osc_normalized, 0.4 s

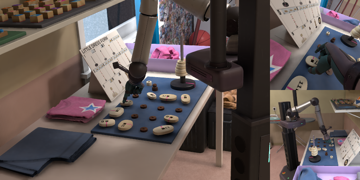R 497 294 57, 25 32 -91, 79 -61 0, 43, tips 15 7 124, 15 86 126, 7 44 74, -10 40 66, -21 39 60. Base. Camera -1131 863 783, 87 -33 -37, -38 -92 -7

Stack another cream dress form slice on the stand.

[0.012, 0.007, -0.157, 0.000, 0.000, 0.000, 0.28, 0.000, 0.041, 0.000, 0.000, -0.044, 0.000, 0.000, 0.000, 0.000, 0.000, 0.000, 0.000, 0.000, 0.000, 0.000, 0.000, 0.000, 0.000]
